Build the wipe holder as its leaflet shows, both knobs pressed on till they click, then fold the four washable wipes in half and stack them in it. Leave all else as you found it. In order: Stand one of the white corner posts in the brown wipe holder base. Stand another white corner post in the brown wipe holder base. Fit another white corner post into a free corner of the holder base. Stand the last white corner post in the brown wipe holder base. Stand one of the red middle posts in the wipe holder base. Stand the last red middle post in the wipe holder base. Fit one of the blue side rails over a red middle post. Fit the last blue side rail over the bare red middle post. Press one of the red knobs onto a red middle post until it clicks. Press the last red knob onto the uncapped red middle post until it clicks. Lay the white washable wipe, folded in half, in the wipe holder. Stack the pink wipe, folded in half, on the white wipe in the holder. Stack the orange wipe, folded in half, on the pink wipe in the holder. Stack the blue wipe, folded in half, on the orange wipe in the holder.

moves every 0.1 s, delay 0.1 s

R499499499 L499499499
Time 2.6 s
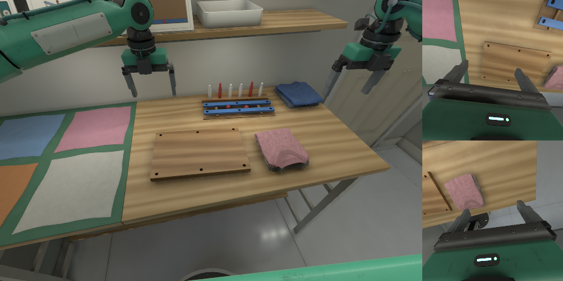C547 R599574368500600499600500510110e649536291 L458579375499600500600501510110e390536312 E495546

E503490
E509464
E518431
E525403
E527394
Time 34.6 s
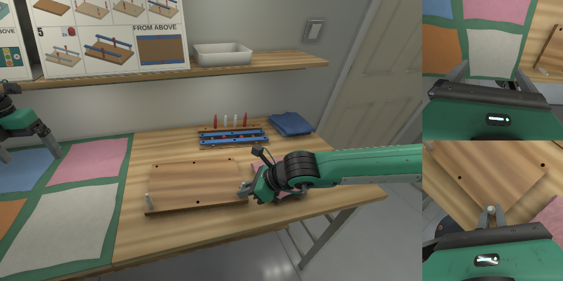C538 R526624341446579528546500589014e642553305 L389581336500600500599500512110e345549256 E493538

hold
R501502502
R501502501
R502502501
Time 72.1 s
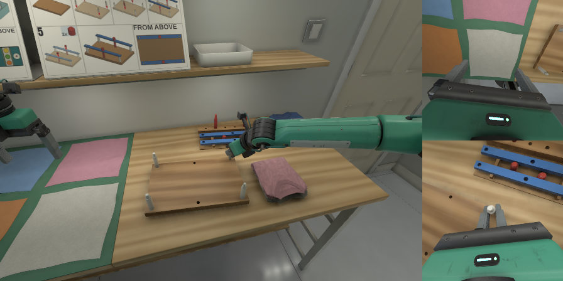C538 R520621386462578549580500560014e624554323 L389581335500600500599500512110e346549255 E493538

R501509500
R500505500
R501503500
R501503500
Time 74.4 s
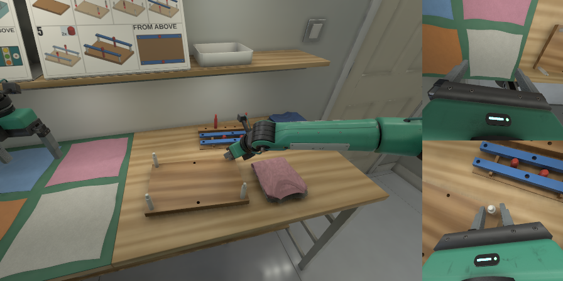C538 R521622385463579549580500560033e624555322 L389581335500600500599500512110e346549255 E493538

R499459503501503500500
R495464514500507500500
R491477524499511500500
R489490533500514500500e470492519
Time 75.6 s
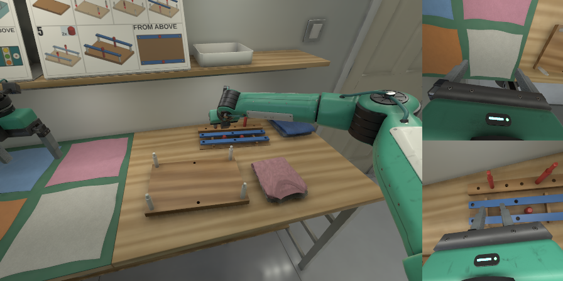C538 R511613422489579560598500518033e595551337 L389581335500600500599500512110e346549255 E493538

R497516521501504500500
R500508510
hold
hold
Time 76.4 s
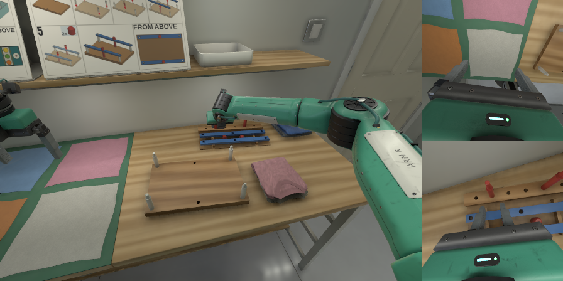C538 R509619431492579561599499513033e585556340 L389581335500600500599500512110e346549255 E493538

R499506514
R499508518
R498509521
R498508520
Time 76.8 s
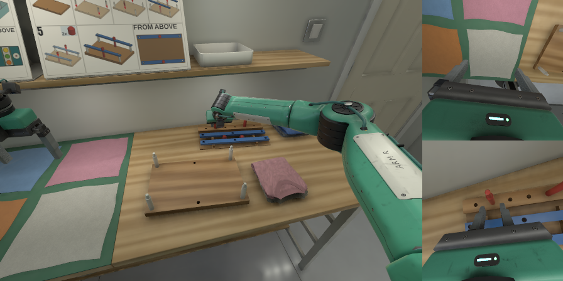C538 R508622437492579561599500512033e581559341 L389581335500600500599500512110e346549255 E493538

R499506516
R500503511
hold
R501500500
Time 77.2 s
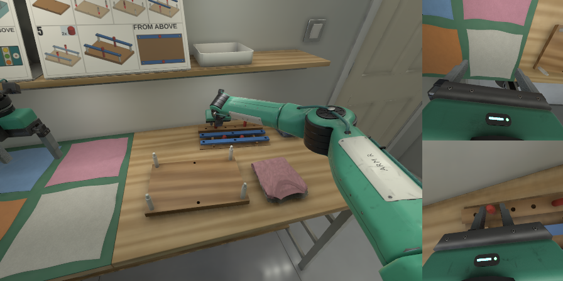C538 R508625444492579561599500512033e574562342 L389581335500600500599500512110e346549255 E493538

hold
R501499499500500500466
hold
hold
hold
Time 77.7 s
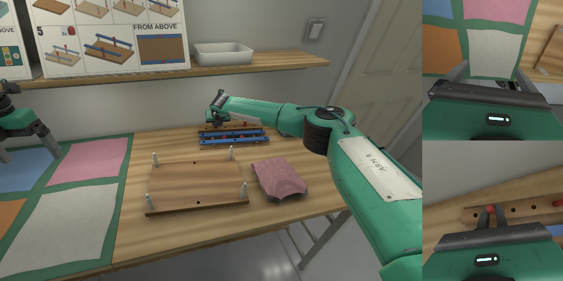C538 R508625444492579561599500512015e573563342 L389581335500600500599500512110e346549255 E493538

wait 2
R501495499
R501490499
R501483499
R502478497
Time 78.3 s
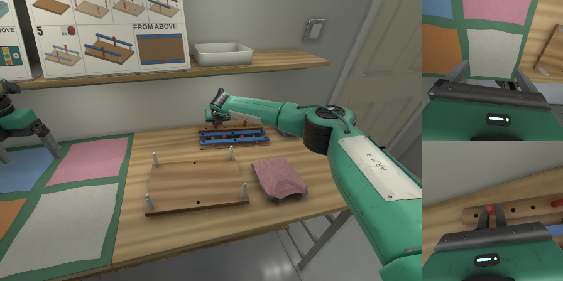C538 R508624444492579561599500512014e573562342 L389581335500600500599500512110e346549255 E493538

R503477489
R504480480
R503484469
R501486461500499500500
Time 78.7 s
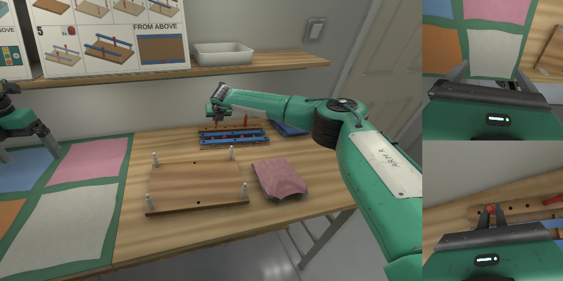C538 R508615440492579561599500512014e578557341 L389581335500600500599500512110e346549255 E493538

R492489456500497500500
R484493455500494500500e513488496
R476496454500492500500
R472497453499491500500
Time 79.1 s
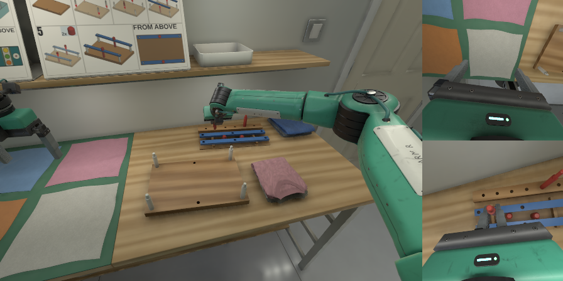C538 R505611423490578562599500516014e587550339 L389581335500600500599500512110e346549255 E493538

R471496452499489500500
R475497452500488500500
R484499452500488500500
R491500452500487500500
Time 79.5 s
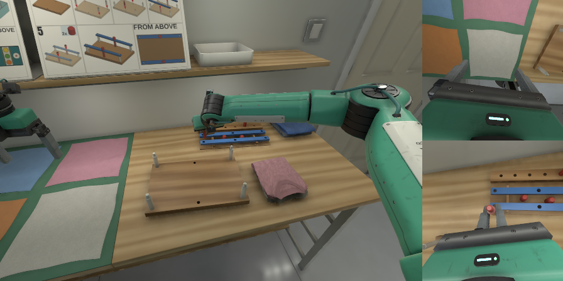C538 R494610404481578559595500531014e590547338 L389581335500600500599500512110e346549255 E493538

R497500451499485500500
R500500450500484500500
R502501449500482500500
R502502448500480500500e522499491
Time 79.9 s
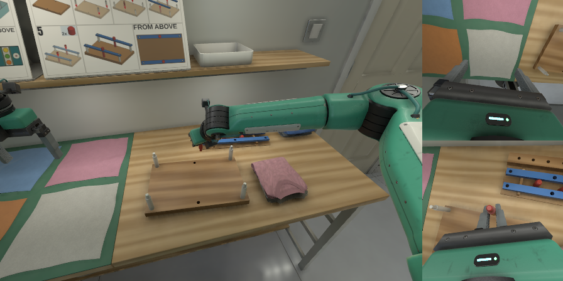C538 R491610384469578554587500549014e597547335 L389581335500600500599500512110e346549255 E493538

R503503447499480500500e522497490
R503503447499481500500
R502504448500483500500
R501505450500486500500
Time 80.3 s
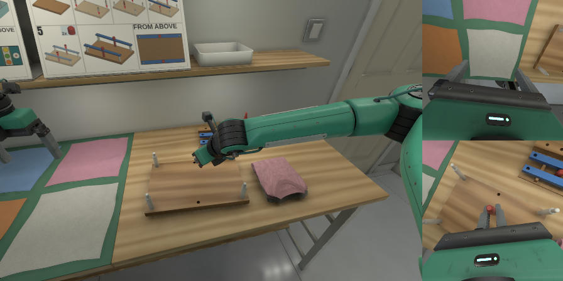C538 R492610362456578544570500571014e607546332 L389581335500600500599500513110e346549255 E493538

R499510451500489499500
R497513454500491499500
R496514464500494500500
R497511475e493507504
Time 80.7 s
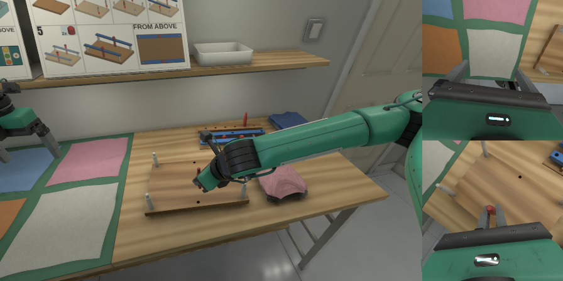C538 R491614342449578536557499582014e609549331 L389581335500600500599500512110e346549255 E493538

R498507486499499500500e494502503
hold
hold
hold
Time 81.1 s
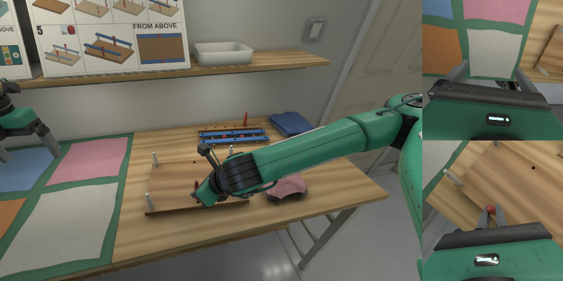C538 R490617336449579534555500584014e607550332 L389581335500600500599500512110e346549255 E493538

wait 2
R501500500
R501503500500499500500
R501505500
R501505500
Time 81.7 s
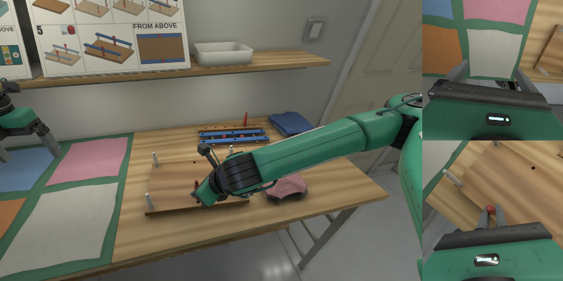C538 R490618336448579534554500584014e607550332 L389581335500600500599500512110e346549255 E493538

R501505499
R501505499
R501505499
R501505500
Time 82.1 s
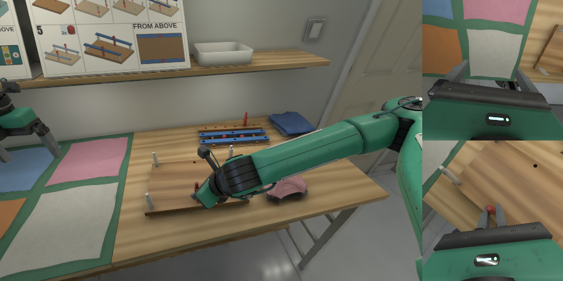C538 R490620336448579533554500584014e607552332 L389581335500600500599500512110e346549255 E493538

R501507500
R501510500
R500512500
R500513501
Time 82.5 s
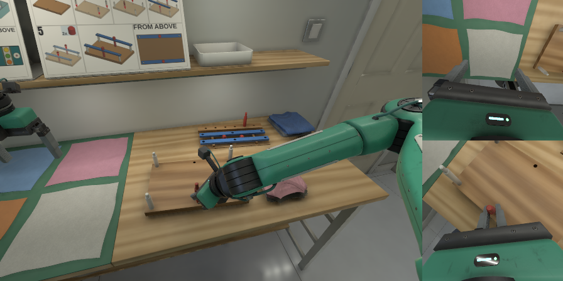C538 R490620336448578534554500584014e608553333 L389581336500600500599500512110e346549256 E493538

R500505500
R501504500
hold
R501504500500500500500
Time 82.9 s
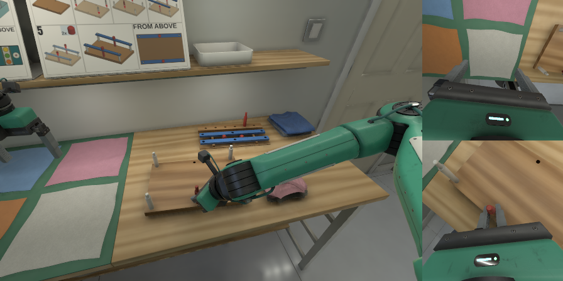C538 R490624336448579533554500584014e607555333 L389581335500600500599500512110e346549256 E493538

hold
hold
R501499499500500500500
hold
hold
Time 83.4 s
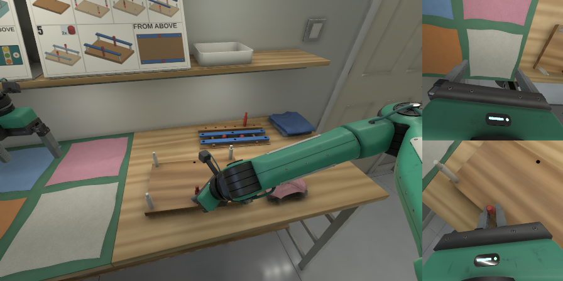C538 R490623336447578533554500584014e608555332 L389581335500600500599500512110e346549256 E493538

hold
R501499499500500500519
hold
hold
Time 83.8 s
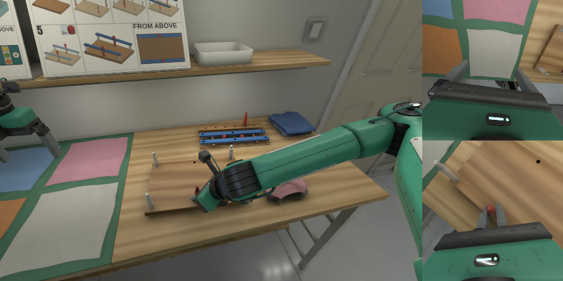C538 R490623336448579533554500584027e608555332 L389581335500600500599500512110e346549255 E493538

hold
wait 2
R504492497
R507482495501500499500
R509466496501501499500
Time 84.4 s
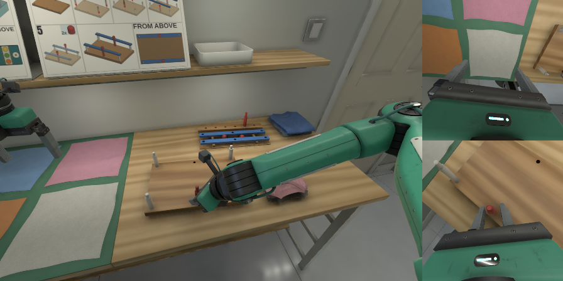C538 R491622335448579533554500584033e608555332 L389581335500600500599500512110e346549255 E493538

R510456500500502500500
R511458507500504500500
R512469516500506500500
R515481529500509500500e511487491
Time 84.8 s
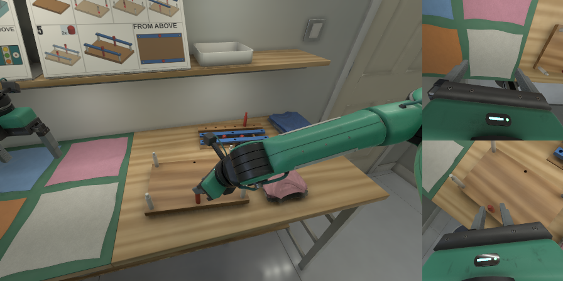C538 R495607336449579535556499583033e613544328 L389581335500600500599500512110e346549256 E493538

R519489541500512500500e512495492
R523493549500514500500e511500493
R525496551500514500500e510502494
R526498549500514500500e509502495
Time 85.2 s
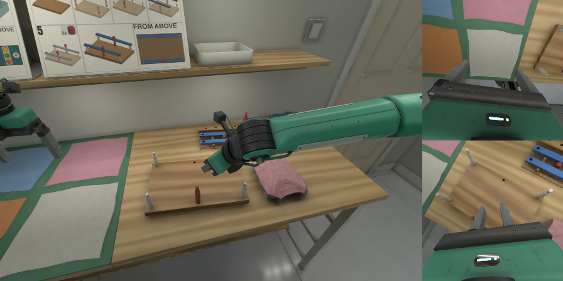C538 R502602352456579542569499573033e617541325 L389581335500600500599500512110e346549255 E493538

R527499545500513501500e508503495
R528499544501512500500
R528500543501512500500
R529501542500511500500
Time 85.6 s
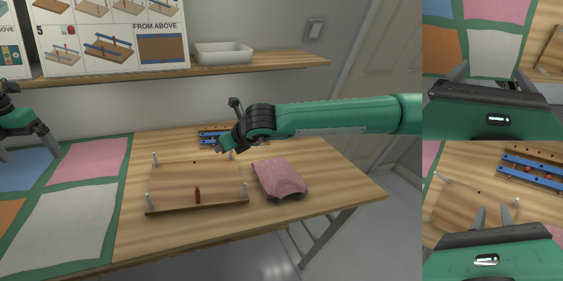C538 R512601372464579550581500559033e621542322 L389581335500600500599500512110e346549255 E493538

R529502541500511500500
R529502541501511500500
R528502541501511500500
R527503541501511500500e495502504
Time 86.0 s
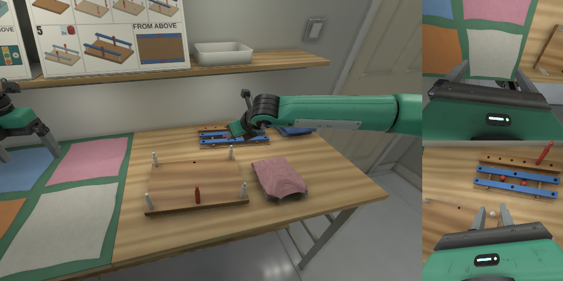C538 R524603389472579555589500545033e623544322 L389581335500600500599500512110e346549255 E493538

R525504541500510500500
R523507541500510500500
R522510541500509500500
R521514540501509500500
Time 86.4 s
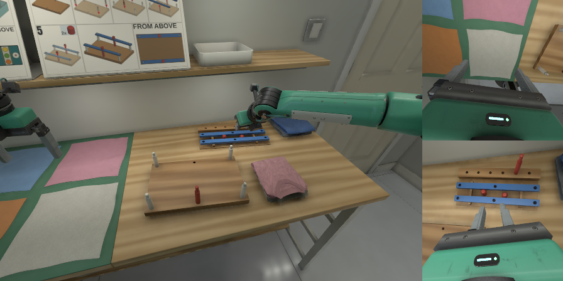C538 R534605407481579558595500532033e621545323 L389581335500600500599500512110e346549255 E493538

R520518540501509500500
R519521540501509500500
R518522539501508500500
R514518531501507500500
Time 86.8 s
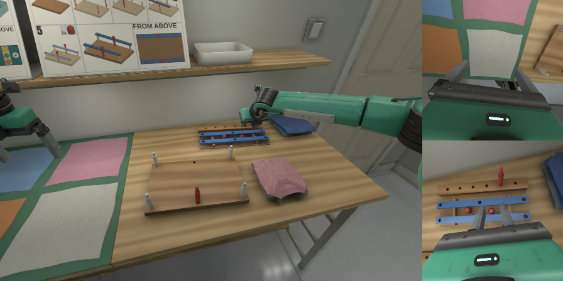C538 R542613424489579560598499519033e615550328 L389581335500600500599500512110e346549255 E493538

R510512521500505500500
R505506510
hold
hold
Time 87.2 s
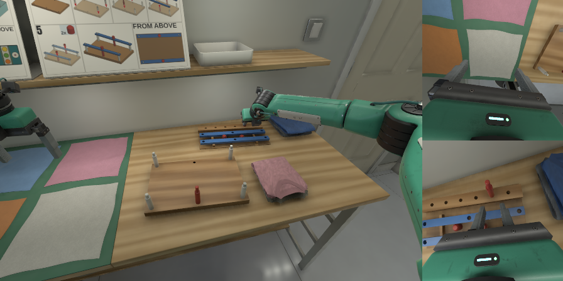C538 R546619434493579561599499512033e610554331 L389581335500600500599500512110e346549255 E493538

hold
R500501504
R499503510501500501500
R497506515
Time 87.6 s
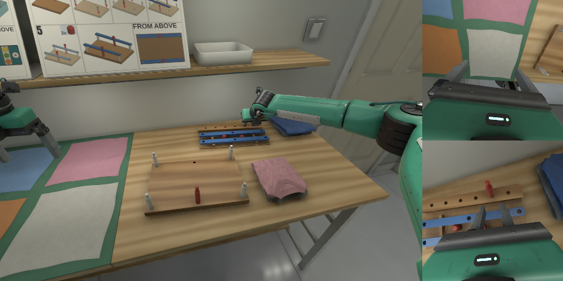C538 R546619435493579561599499512033e609555331 L389581335500600500599500512110e346549255 E493538

R497508518
R498508520
R498508520
R499506516500500501500
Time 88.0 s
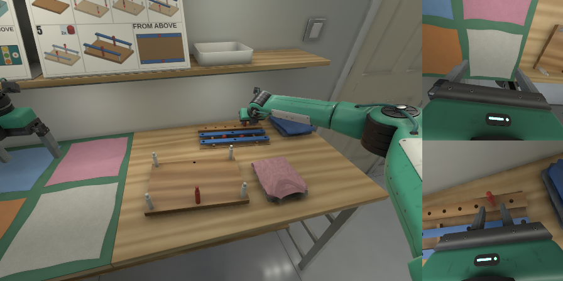C538 R545622443492578562599500512033e603558334 L389581335500600500599500512110e346549255 E493538

R499503510
R500501504
hold
hold
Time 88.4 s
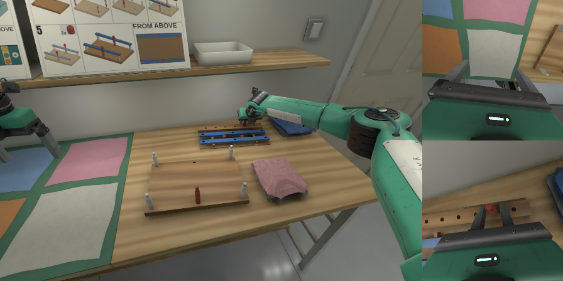C538 R544625448492579561599501512033e598561336 L389581335500600500599500512110e346549255 E493538

R500499499500500500466
hold
hold
R501499499
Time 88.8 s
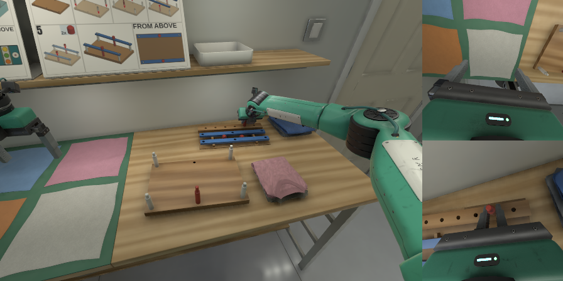C538 R544625448492579561599501512015e597561336 L389581335500600500599500512110e346549255 E493538

hold
hold
R501495499500500499500
R501490499
R500482498e498490500
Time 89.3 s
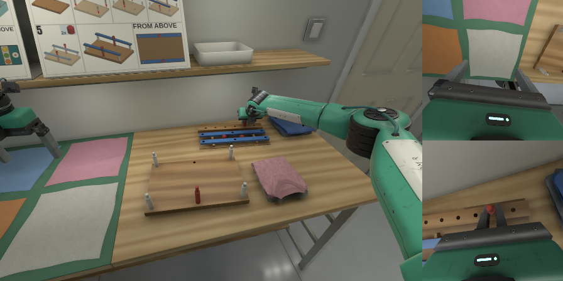C538 R545624448492579561599500512014e597561336 L389581335500600500599500512110e346549255 E493538

R501479496
R502478489
R503482480
R502483472500499500500
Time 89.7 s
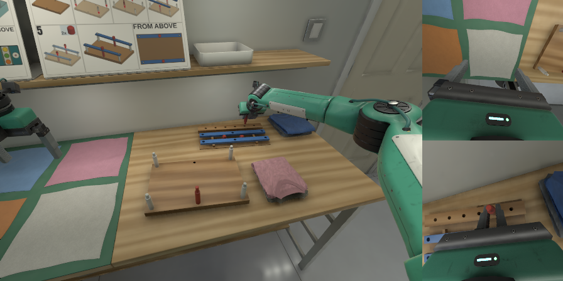C538 R545616445493579561599500512014e599556336 L389581335500600500599500512110e346549255 E493538

R499483468
R487485467500498500500
R474488468500497500500
R462491470500496500500
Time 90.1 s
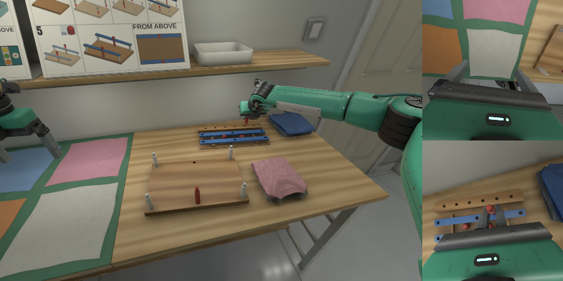C538 R541610433491578561599500515014e608550331 L389581335500600500599500512110e345549255 E493538

R456493470499495500500
R454495470499494500500e484492506
R457497469500494500500
R460499469500494500500
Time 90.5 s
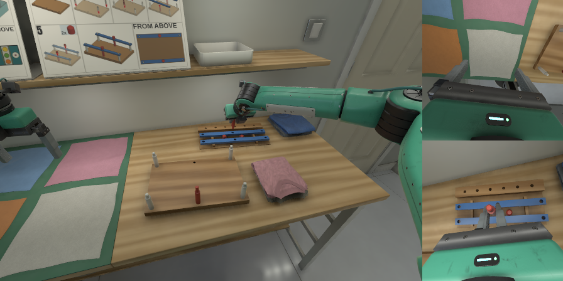C538 R524607421487579560598499522014e605546332 L389581335500600500599500512110e346549255 E493538

R461500469500494500500
R462501469500494500500
R464502469500493500500
R467502468500491501500
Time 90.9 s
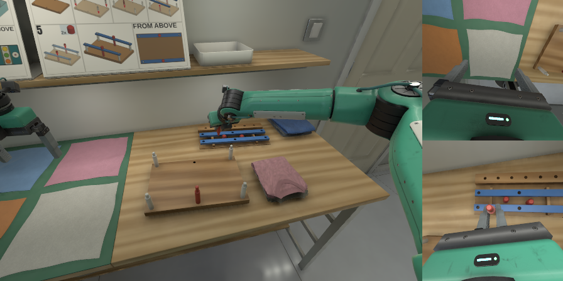C538 R507607408482579559595499530014e600545334 L389581335500600500599500512110e346549255 E493538

R471504467500489501500
R475507465500487500500
R477511463500485500500
R477514464499488500500e493504503
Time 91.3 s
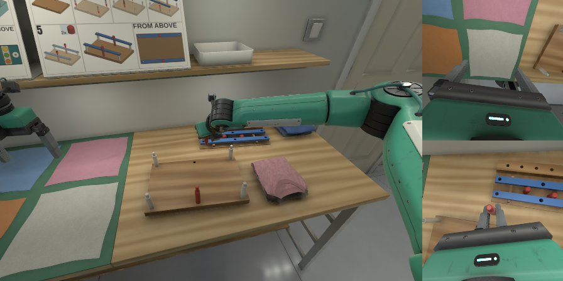C538 R495610394472579555589499545014e597545335 L389581335500600500599500512110e346549255 E493538

R476515467499493500500
R479513474500497500500
R485511482
R493505491
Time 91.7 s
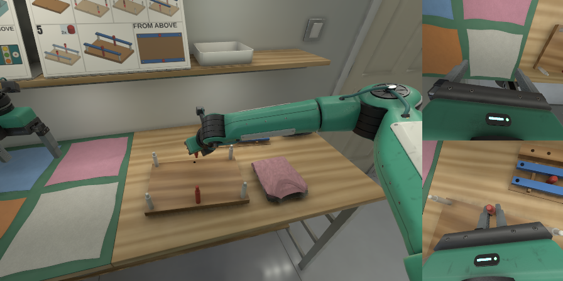C538 R486616382467579552584499554014e593547337 L389581335500600500599500512110e346549255 E493538

R498501496
hold
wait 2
R501501500
R501504500
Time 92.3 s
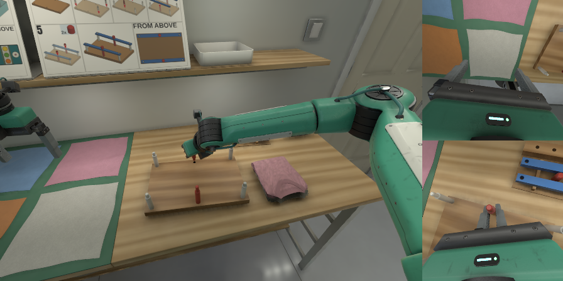C538 R485617380467579552584500554014e591548338 L389580335500600500599500512110e346549255 E493538

R501505500
R501505499
R501505499
R501504499
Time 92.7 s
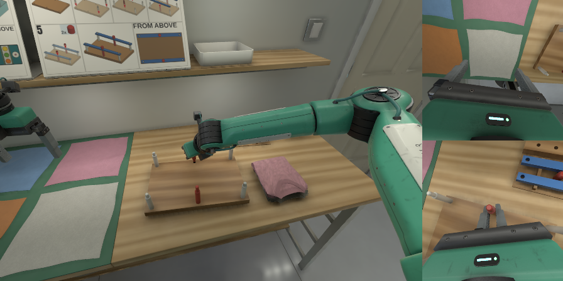C538 R485619381467579552584500553014e591549338 L389580335500600500599500512110e346549255 E493538

R501504500
R501504500
R501505499
R501505499
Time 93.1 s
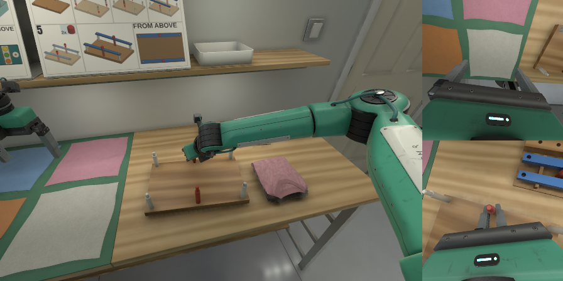C538 R485621381467579552584500554014e591551338 L389580335500600500599500512110e346549255 E493538

R501506499
R501505499
R501503499
R501502499
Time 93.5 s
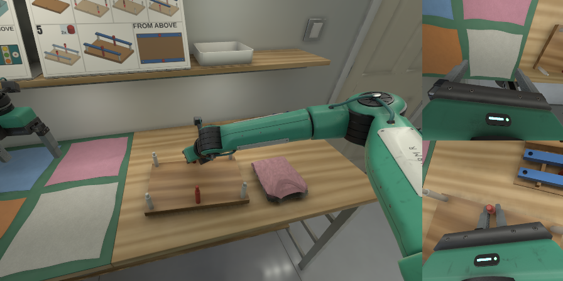C538 R485623381467579552584500554014e591552338 L389580335500600500599500512110e346549255 E493538

hold
hold
R501499500500500500500
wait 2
R501499499
